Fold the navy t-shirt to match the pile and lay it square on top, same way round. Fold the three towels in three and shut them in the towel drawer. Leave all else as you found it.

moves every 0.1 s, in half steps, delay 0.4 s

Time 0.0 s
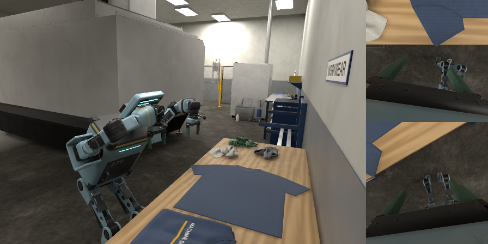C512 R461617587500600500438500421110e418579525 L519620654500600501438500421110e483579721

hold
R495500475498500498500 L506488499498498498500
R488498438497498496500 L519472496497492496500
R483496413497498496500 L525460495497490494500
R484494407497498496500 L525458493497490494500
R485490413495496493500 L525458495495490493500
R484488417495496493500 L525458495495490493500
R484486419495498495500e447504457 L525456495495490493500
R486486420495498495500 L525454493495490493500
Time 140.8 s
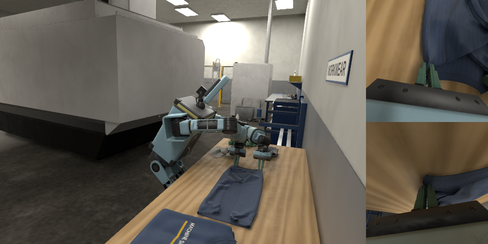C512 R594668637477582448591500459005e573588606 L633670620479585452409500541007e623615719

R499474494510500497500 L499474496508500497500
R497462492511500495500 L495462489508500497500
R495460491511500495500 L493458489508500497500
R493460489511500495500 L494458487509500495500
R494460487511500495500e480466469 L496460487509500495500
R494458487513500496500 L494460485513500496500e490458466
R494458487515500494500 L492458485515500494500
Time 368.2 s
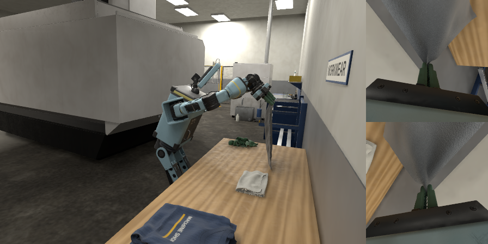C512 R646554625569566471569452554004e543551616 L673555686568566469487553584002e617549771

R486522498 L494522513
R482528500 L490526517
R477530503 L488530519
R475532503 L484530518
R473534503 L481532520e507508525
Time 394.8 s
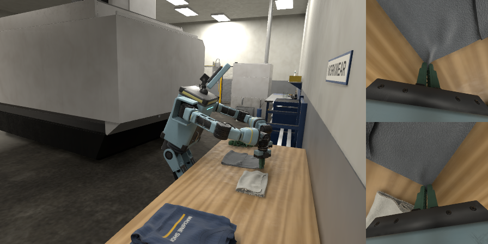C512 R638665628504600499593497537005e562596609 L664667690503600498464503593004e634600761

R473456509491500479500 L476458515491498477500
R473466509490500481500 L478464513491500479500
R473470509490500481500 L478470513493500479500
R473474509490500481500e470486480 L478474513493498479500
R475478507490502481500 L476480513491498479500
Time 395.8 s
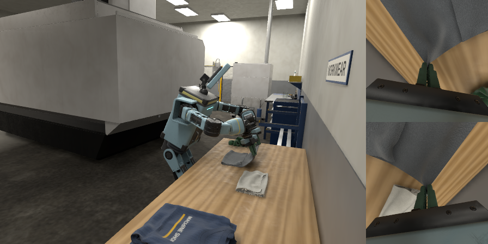C512 R626643633540590483587469540005e544588594 L652645696539590482470531590004e639591781

hold
hold
hold
B499500500
B490500500
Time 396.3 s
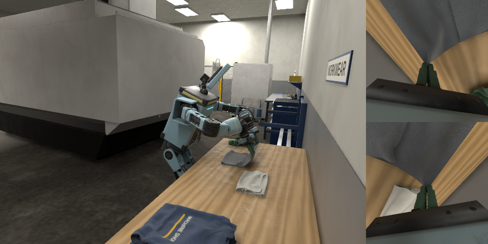C512 R624642634544588482585466540005e542588592 L650644697544588480472534590003e639592782

B475500500
B460500500
B452500500
B452500500
R501500496498502500500 B460500500
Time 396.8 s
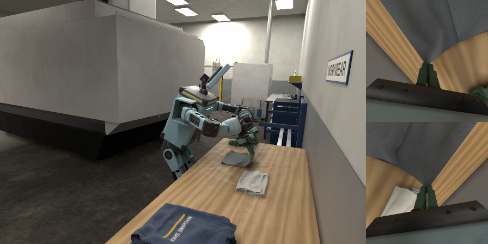C512 R622643635544588482585466540005e541588593 L648645697543588480472534590003e638592783

B474501500
hold
hold
hold
hold
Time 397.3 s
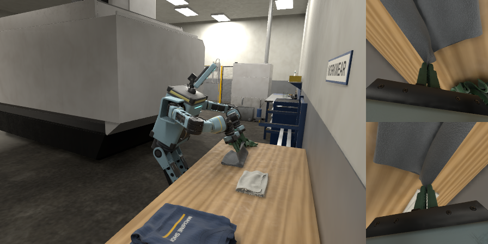C512 R599642645545588481585466540005e520588603 L625644708544587480472535590003e616592792

hold
hold
hold
hold
hold
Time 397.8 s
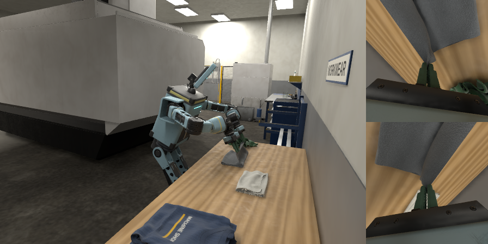C512 R599642645544588481585466540005e518588604 L626644708544588480472534590003e615592793

hold
R490508503495500489500 L491508505495500489500
R481516506490500481500 L485516508493500479500
R477518505489500476500 L483520510491498475500
R479516503489502476500 L483516510489498474500
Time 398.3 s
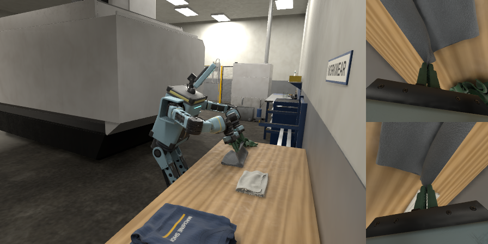C512 R599642645544588481585466540005e518588604 L625644708544588480472534590003e615592793

R479518503489502476500 L483518508489500474500
R481518504489500476500 L485518508491500477500
R481520504490500481500 L485520508492500481500
R481520506492502485500 L485520508494500485500
R481520506494502487500 L485522510494498487500
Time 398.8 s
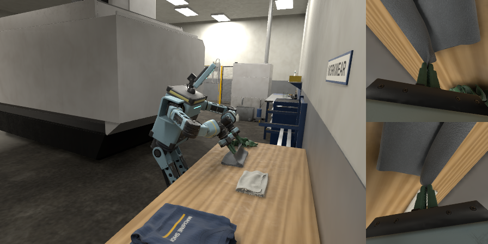C512 R595646647559576474578454543005e513593603 L621648710559576474480546586003e613596795

R483522504496500487500 L485522508494498487500
R483522504494500487500 L485524508496500487500
R483522504493502489500 L487522506496500487500
R485524504493502489500 L489524507496500487500
R488522502495500489500 L491522507496500487500
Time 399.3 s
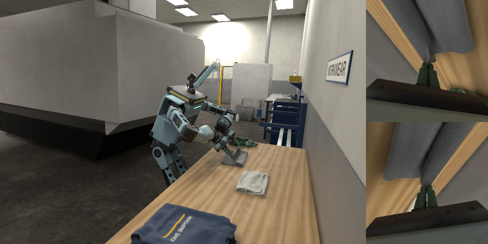C512 R590652649571564469569446547005e509601603 L616654712570564469487555583003e611603796

R492514501497500494500 L493514505
hold
hold
hold
R492504501 L498504504
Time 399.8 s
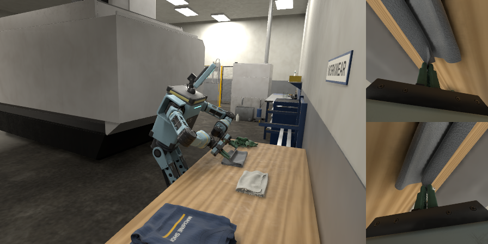C512 R586657650577555467564441550005e506607604 L613660713576555466494559580003e609610795

R488506502 L491506505
R486506502 L489508507
R484506502 L491506507
R483506504e500502500 L491506507500498498500
R485506504e502500500 L491506505
L496506503
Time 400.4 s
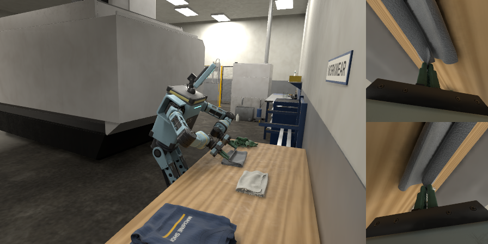C512 R585658651577554467563441550005e506608605 L612660714577554466494560580003e609611795

hold
hold
hold
R498500498500502500505 L502500502502500500510
R498500498500502500513 L501500504502500500514
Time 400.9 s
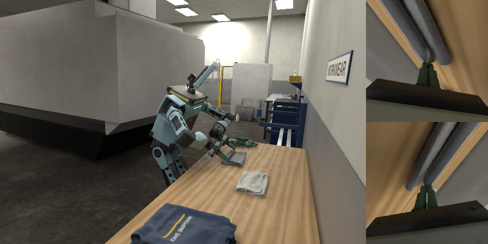C512 R582659652577554467563441550005e505609605 L609662715577554466494560580003e608613795

R496500498 L499500504
R496500499500500500508 L498500504500500500508
R496500499 L498500504
R494498499500500500504 L498498504500500500504
R490494501500500502500 L491494505502500502500
R485490504501500504504 L487490508501500504504
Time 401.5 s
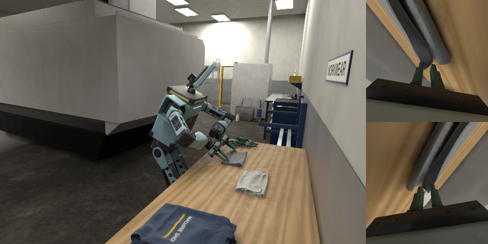C512 R581660652577554466564441549018e505609605 L609662715577554466494559580017e608612795

R485482504503500506500 L487484510501500506500
R486478502503500508503 L489480509503500508503e508482503
R492476501506500513500 L493476507506500515500
R498474502510500519500 L498474504510500519500
R499468504509500523500 L501470506511500524500
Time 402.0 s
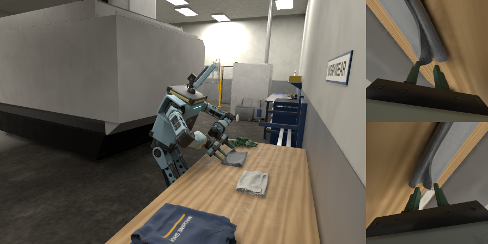C512 R579658652576556466564442549034e504609604 L607661717576555467493559581033e608612796

R502462502509500525505 L503462506511500526505
R503454504511500526500 L505454509511500526500
R508450503511500524500 L507450509511500524500
R512444504511500524500 L511444507511500524500
R514444504509500523500 L513444506511500524500e511450509
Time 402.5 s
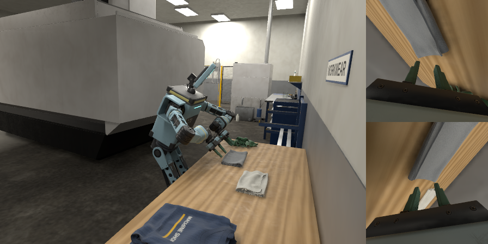C512 R577651653567568470573449546037e505602602 L606654719567568471485552584036e610606798

R510464503506500515500 L510464503506500515500e507466507
R502488500503500504503 L502488500501500504503
hold
L500498500
L502500500500500500500
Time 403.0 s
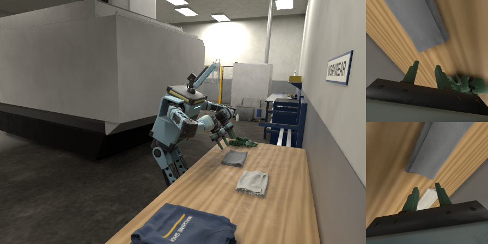C512 R579637654550584478583462542042e511590601 L608639721550584478474538589041e613594801

hold
hold
hold
R513494510507510509500 L508492503501492510500
R523488521514520516503 L515484508503486521500
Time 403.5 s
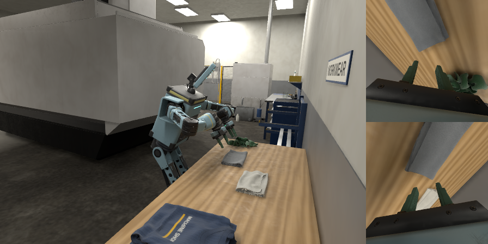C512 R579635654548585479583463541045e511589601 L609638721548585479473537589044e614593802

R529484528516524518500 L519482510505482525500
R527486528516524518500e555486527 L517482508505482525503
R525484525516522518500 L515478506503482525500
R525482525516522518500 L515478506503482525504
R527482528516524518500 L517480506503482525500
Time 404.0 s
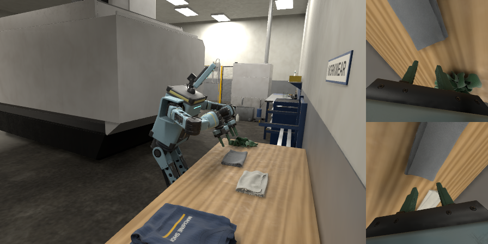C512 R582634657540590481589467530048e516589603 L611636722541590484464532587044e614591802

R527484526516524518503 L517480506503484523500
R527484526516522518500 L517478506503484523500
R523484525516520516500 L513480506503484523500
R514490518509514509500 L508488503502490514500
hold
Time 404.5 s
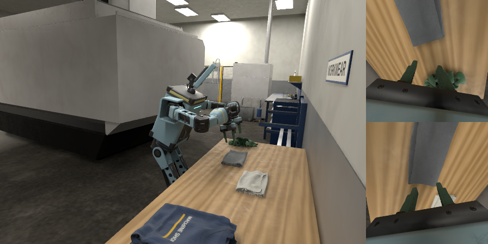C512 R590629664520597489598481505048e530586610 L616630724521597492443519580048e614589802

R500500500500500500500
L500500500
hold
B500502500
B501506500
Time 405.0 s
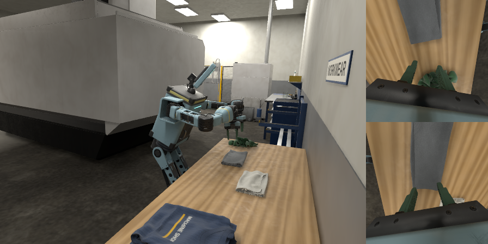C512 R594627669509599496599491491051e537586616 L618627724509600496434509575048e615587801

L500500502 B501510500
B501513500
B501517500
B501521500
B501524500
